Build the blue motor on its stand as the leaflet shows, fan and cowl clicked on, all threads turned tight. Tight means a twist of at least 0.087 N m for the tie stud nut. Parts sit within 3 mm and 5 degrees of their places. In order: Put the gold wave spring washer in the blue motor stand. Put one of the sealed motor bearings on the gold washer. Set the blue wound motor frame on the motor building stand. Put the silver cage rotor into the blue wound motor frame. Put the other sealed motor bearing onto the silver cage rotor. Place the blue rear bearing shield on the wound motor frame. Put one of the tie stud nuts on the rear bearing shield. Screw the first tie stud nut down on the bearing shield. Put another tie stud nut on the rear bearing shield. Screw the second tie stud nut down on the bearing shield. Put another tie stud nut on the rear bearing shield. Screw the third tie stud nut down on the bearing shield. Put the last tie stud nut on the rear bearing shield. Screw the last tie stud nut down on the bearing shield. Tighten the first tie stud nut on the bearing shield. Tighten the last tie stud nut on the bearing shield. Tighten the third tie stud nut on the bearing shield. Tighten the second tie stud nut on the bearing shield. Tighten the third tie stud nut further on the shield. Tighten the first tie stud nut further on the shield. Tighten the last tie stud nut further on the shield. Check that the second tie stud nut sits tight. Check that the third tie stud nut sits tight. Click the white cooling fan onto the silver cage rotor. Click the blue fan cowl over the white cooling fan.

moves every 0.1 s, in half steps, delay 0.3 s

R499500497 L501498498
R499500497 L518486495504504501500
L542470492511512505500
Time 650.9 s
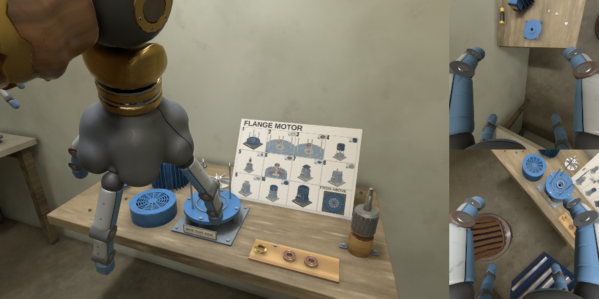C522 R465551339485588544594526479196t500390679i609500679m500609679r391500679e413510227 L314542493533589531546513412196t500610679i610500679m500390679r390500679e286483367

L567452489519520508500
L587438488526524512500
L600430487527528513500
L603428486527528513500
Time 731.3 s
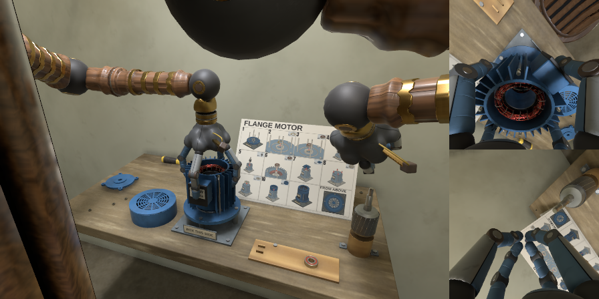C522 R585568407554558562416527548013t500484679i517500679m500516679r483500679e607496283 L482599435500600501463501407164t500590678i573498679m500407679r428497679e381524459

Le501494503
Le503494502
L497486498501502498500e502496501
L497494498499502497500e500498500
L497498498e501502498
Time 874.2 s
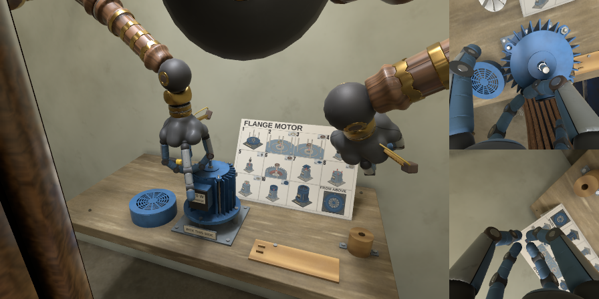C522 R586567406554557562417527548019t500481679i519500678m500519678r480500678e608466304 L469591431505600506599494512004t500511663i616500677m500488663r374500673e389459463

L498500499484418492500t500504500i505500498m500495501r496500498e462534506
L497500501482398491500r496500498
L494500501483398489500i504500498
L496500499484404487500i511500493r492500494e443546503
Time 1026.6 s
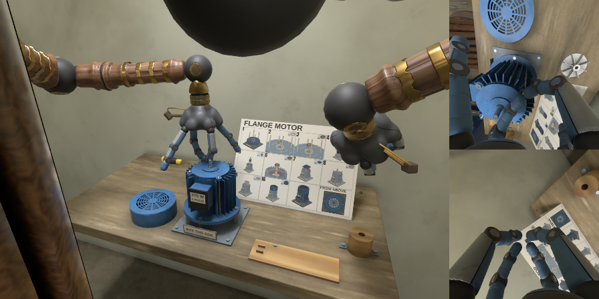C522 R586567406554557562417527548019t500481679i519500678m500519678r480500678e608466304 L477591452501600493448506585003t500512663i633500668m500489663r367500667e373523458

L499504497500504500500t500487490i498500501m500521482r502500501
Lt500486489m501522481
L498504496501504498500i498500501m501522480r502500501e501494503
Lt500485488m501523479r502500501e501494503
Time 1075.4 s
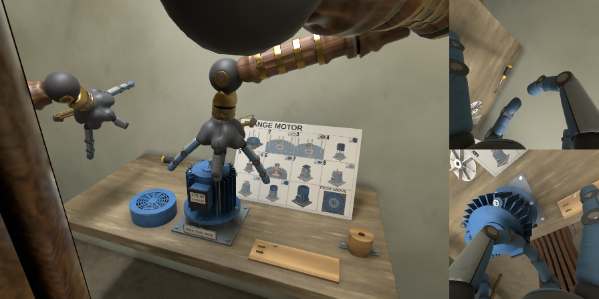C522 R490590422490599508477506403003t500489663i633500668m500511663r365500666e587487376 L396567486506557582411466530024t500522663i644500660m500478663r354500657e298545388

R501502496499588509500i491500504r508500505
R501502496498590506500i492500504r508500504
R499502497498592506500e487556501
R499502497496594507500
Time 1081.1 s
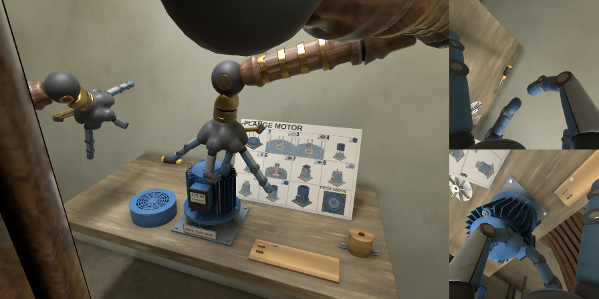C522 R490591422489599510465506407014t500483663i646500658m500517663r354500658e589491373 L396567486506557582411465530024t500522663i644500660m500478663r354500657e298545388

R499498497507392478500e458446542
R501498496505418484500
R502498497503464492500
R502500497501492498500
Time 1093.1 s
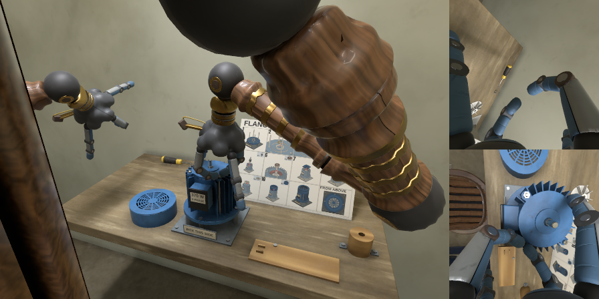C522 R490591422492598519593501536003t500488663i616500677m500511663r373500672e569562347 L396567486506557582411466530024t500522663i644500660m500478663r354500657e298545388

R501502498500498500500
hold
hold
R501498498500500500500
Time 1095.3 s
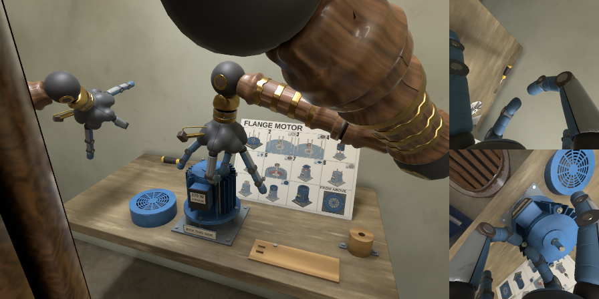C522 R490592422490599510528494596015t500482663i625500672m500516663r368500669e582541358 L396567486506557582411465530024t500522663i644500660m500478663r354500657e298545388

R501498496508408484500r495500496e501454527
R501498496510402485500r495500495
R501498496512396486500i502500499
R501498496513396487500r496500496
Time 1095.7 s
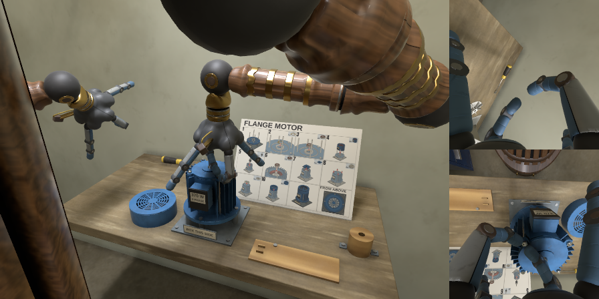C522 R490592422499600508449492586013t500483663i643500660m499516662r360500663e584524369 L396567486506557582411466530024t500522663i644500660m500478663r354500657e298545388

R501498496511400491500r497500497
R502498497509404494500r497500497e519438493
R504498498506406494500i501500499
R504498498503408495500r497500497
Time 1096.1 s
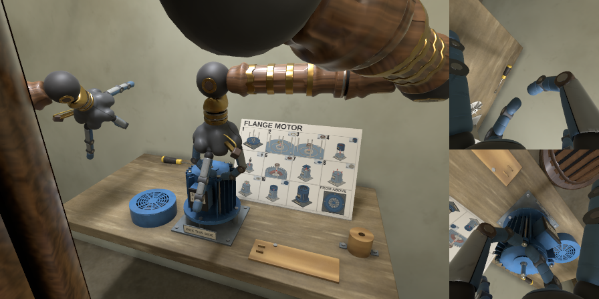C522 R490592422500599517403496525014t500483663i646500657m500516663r359500662e586513372 L396567486506557582411466530024t500522663i644500660m500478663r354500657e298545388

R504498498501412496500r494500494
R503498499500414493500i502500498
R501498498499412490500
R500498500498410489500e482438531
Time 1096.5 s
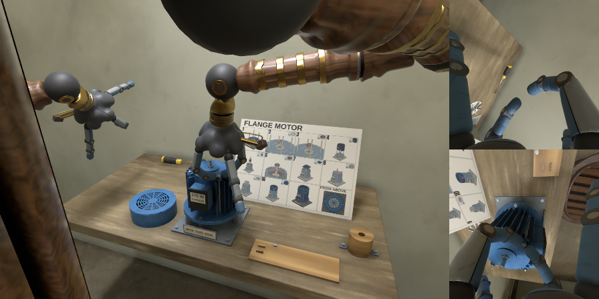C522 R490591422492598519411501455014t500483663i644500659m500516663r361500663e590499371 L396567486506557582411466530024t500522663i644500660m500478663r354500657e298545388

R501498498499410487500
R500498500501406484500
R499498497500402481500
R499498497504398479500e457450543
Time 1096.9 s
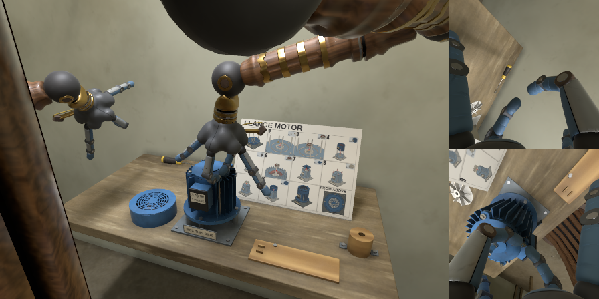C522 R490591422489599511459505409014t500483663i644500659m500516663r360500663e588487375 L396567486506557582411465530024t500522663i644500660m500478663r354500657e298545388

R499498497509394479500
R501498496507422486500
R499500497503466492500
hold
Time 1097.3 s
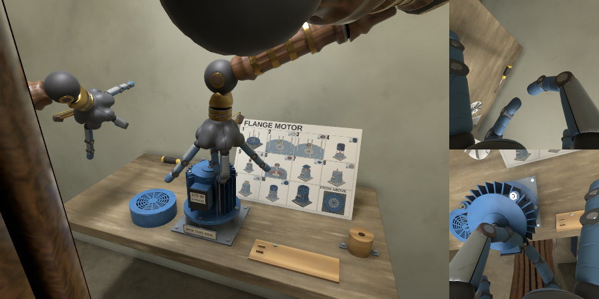C522 R490591422496600506532507405014t500483663i644500659m500516663r360500663e580476383 L396567486506557582411465530024t500522663i644500660m500478663r354500657e298545388

hold
R502498497t500501500i502500498m500499500
Rt500505500m500495500
hold
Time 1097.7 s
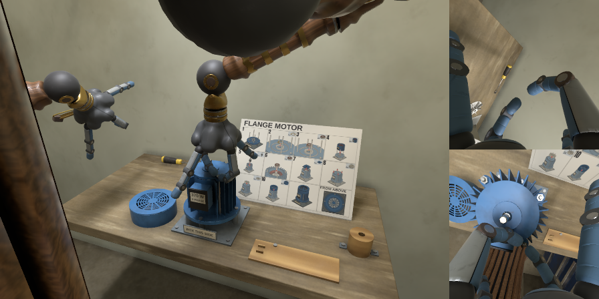C522 R490591422501600509564506423014t500483663i644500659m500516663r360500663e576471387 L396567486506557582411466530024t500522663i644500660m500478663r354500657e298545388

Rt500505500m501500500
Rt500500499m500498498
R502500497499508502500t500502498i502500498m500495496r495500496
R502500497496548509500t500503497i499500501m500492495r498500498e515518488
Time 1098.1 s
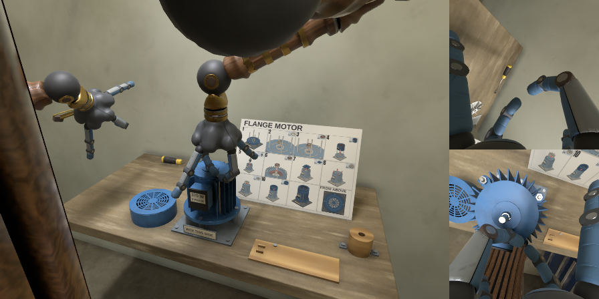C522 R490591422501600509563506423009t500487663i643500660m500515664r360500663e576471386 L396567486506557582411466530024t500522663i644500660m500478663r354500657e298545388

R504500498493590517500i496500503m500492495r502500501
R504500498495604523500t500504497i494500504m499491494r505500504
R504500498496602521500i494500505m498490494r504500503e539554459
R502500497498598518500t500505497i492500506r502500502
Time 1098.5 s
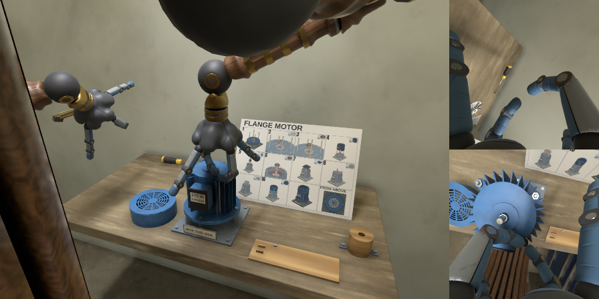C522 R490591422499600508550507414008t500488662i642500661m501515664r359500662e578473385 L396567486506557582411466530024t500522663i644500660m500478663r354500657e298545388

R501500496502594516500i492500505m500493495r502500502
R501500496503590514500i494500504m500492495r502500501e525552466
R501502496501588513500m500492494r503500502
R499502497501588510500
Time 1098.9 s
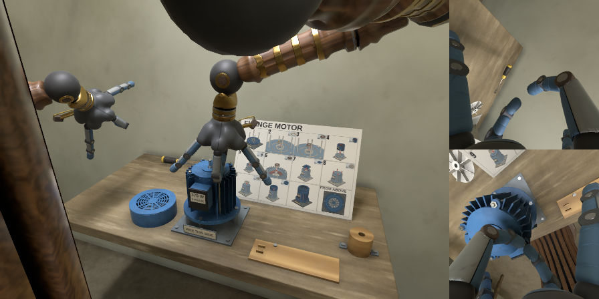C522 R490591422490599508475506403004t500488662i636500666m500512662r368500669e586484377 L396567486506557582411466530024t500522663i644500660m500478663r354500657e298545388

R499500497500588507500
R499500497498590506500i503500498e490556501
R498502499497592505500
R498502499494594506500
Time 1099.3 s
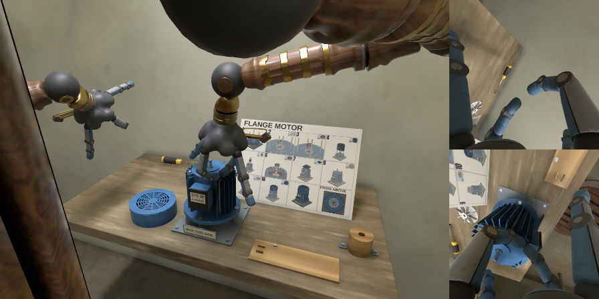C522 R490591422490598517419502441004t500489662i626500673m500512662r373500672e590496370 L396567486506557582411466530024t500522663i644500660m500478663r354500657e298545388

R500500500491598506500e479558510
R500500500489602509500
R502500501487606513500
R503502499487610516500e486572481
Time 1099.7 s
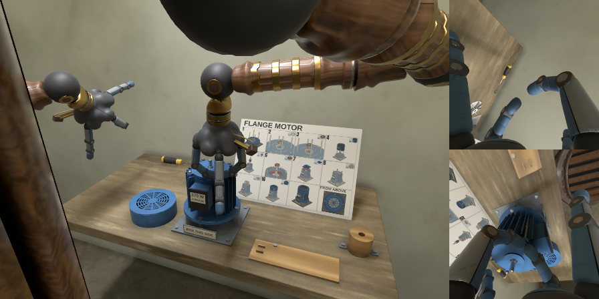C522 R490591422498598519400497507004t500489662i625500674m500512662r373500672e587509371 L396567486506557582411466530024t500522663i644500660m500478663r354500657e298545388

R503502499490612519500
R503502499493612522500e493576457
R504502498495614523500
R504502498497612522500
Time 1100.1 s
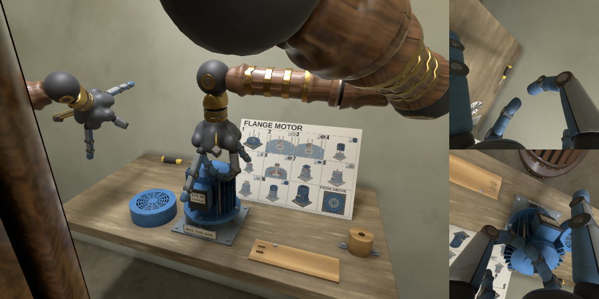C522 R490591422500600509436493577004t500489662i625500674m501512662r373500672e583523370 L396567486506557582411466530024t500522663i644500660m500478663r354500657e298545388

R502500497498610521500e482580440
R502500497501608517500
R502502497503604514500
R501500496503604509500e456572466
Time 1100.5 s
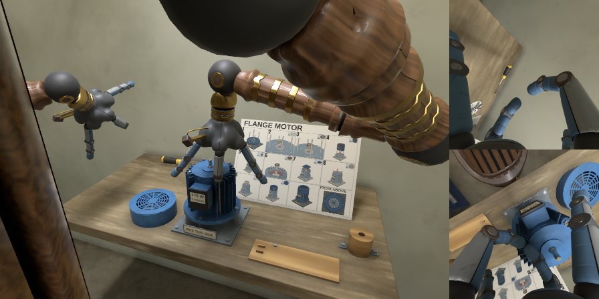C522 R490591422490599508518494598004t500489662i625500674m501512662r373500672e581541358 L396567486506557582411466530024t500522663i644500660m500478663r354500657e298545388

R501500496500604507500
R499500497498590506500e445556492
R501500498499550502500
R501500498500516500500
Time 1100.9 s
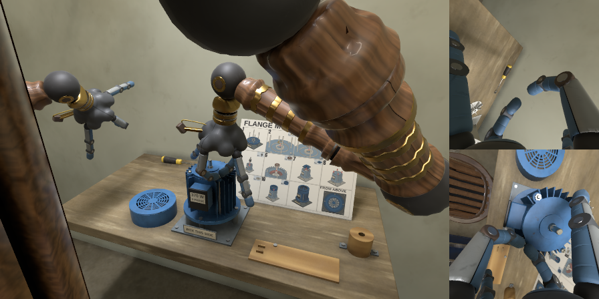C522 R490591422490598518583499555004t500488663i625500674m501512662r373500672e573558348 L396567486506557582411466530024t500522663i644500660m500478663r354500657e298545388

hold
hold
hold
Rt500504497i503500498m500495496r499500499e509490504
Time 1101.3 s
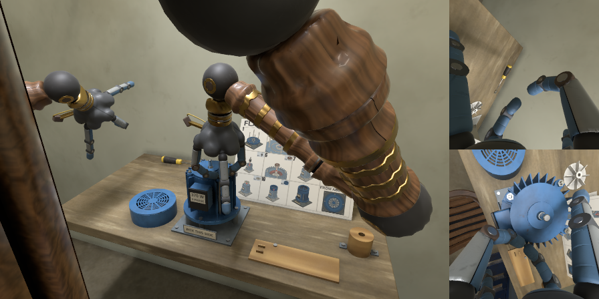C522 R490591422495598520599502515004t500488663i625500674m501511662r373500672e566566347 L396567486506557582411466530024t500522663i644500660m500478663r354500657e298545388

Rt500501499i501500500m500499499r499500500e517480507
Rt500499500m500501500r499500500e521478509
R502500497500492500500t500498500m500502500e523476508
R502500497501456498500t500497500i500500501m500503500e539460507
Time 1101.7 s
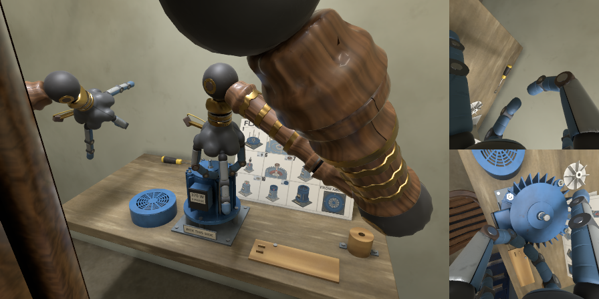C522 R490591422495598520599501515004t500488663i625500674m501511662r373500673e566565347 L396567486506557582411466530024t500522663i644500660m500478663r354500657e298545388

R501500498503416495500t500497500i498500502m500503500
R503498499503398492500t500497500i508500495m500503501r492500494e553428518
R501498498498394492500i509500494
R501498498498394489500i512500492r489500492e535420542
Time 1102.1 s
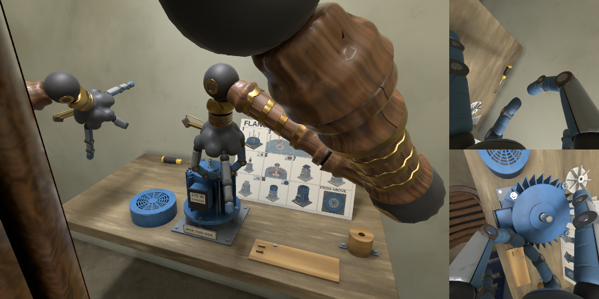C522 R490592422494598519596500529007t500486663i626500673m501513662r373500673e572559349 L396567486506557582411466530024t500522663i644500660m500478663r354500657e298545388

R498498499497392486500i511500491r491500494
R498498499499392483500i510500492m499501500r486500489
R498498499502390479500i509500492r490500492e508416560
R499498497504392479500i509500493r493500494
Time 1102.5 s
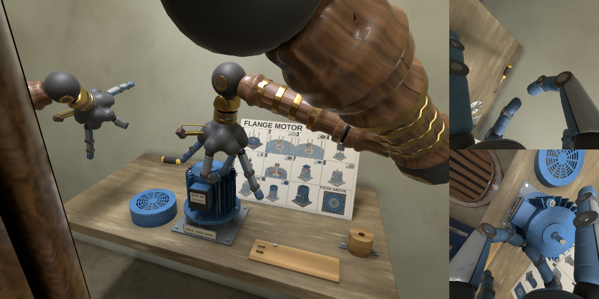C522 R490592422489599512547495588013t500483663i634500668m501515662r370500670e582542355 L396567486506557582411465530024t500522663i644500660m500478663r354500657e298545388

R499498497508400481500i505500496r496500496
R501498496509406482500i505500496m501501501
R501498496511402483500r496500496e505456518
R501498496512396486500r497500497
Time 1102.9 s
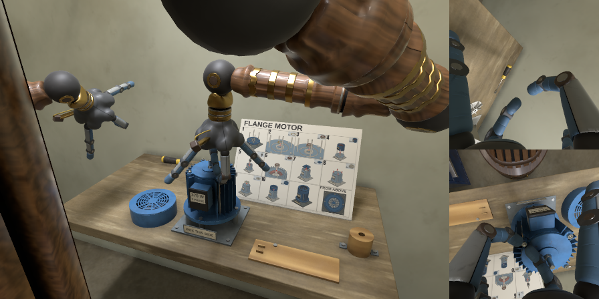C522 R490592422497600507466493594013t500483662i641500662m499516662r357500660e584525368 L396567486506557582411466530024t500522663i644500660m500478663r354500657e298545388

R502500497512396489500i501500499r497500497
R502498497511400491500e522438495
R503498495509404494500r497500497
R502498497505408496500r497500497
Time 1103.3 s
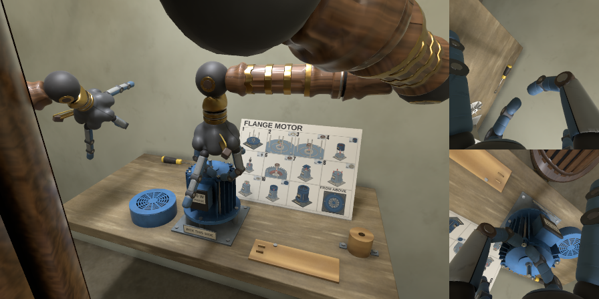C522 R490592422501599515410495544014t500483662i644500659m500517663r359500662e585514372 L396567486506557582411466530024t500522663i644500660m500478663r354500657e298545388

R502498497503410495500r497500497e511438498
R503498499502410494500r497500497
R503498499500412493500r496500496
R501498498498412492500
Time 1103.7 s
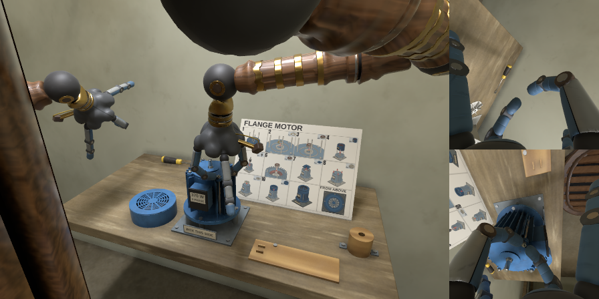C522 R490592422494598520404500471014t500483662i644500659m500517663r361500664e589501371 L396567486506557582411466530024t500522663i644500660m500478663r354500657e298545388

R501498498498412489500r494500495
R500498500500410486500
R501498498501406484500e464446541
R499498497500402481500r495500496
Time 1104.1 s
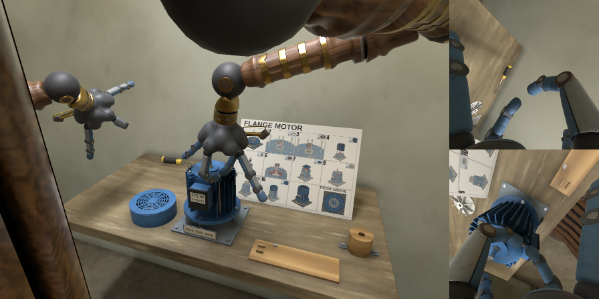C522 R490592422488598513443504418014t500483662i644500659m500517663r363500666e588488374 L396567486506557582411465530024t500522663i644500660m500478663r354500657e298545388

R498498499504396479500r495500496
R499500497509392479500r495500496e457458536
R501498496507422486500r496500496
R501498496503468492500t500499501r497500497
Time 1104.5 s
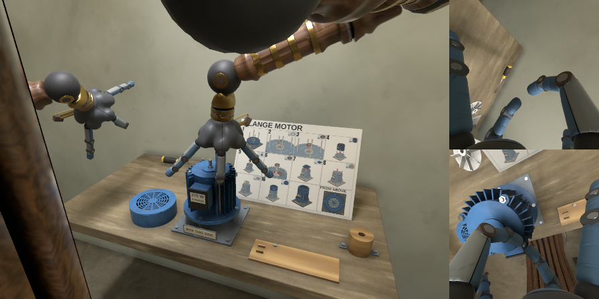C522 R490591422494600506512507401014t500483662i644500659m500517663r360500663e581476382 L396567486506557582411465530024t500522663i644500660m500478663r354500657e298545388

hold
hold
Rt500501500m500499500
Rt500505500m500495500
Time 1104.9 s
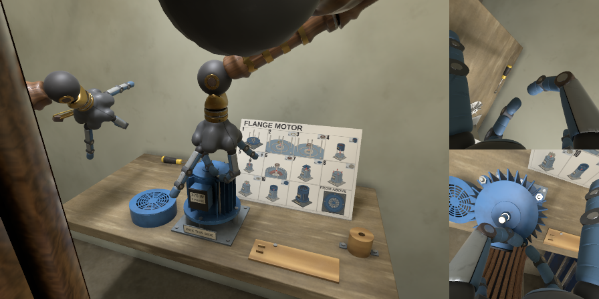C522 R490591422501600509563507423014t500483662i644500659m500517663r355500659e575469387 L396567486506557582411466530024t500522663i644500660m500478663r354500657e298545388

hold
Rt500505500m500495500
Rt500505500m500495500
Rt500501500m500499500
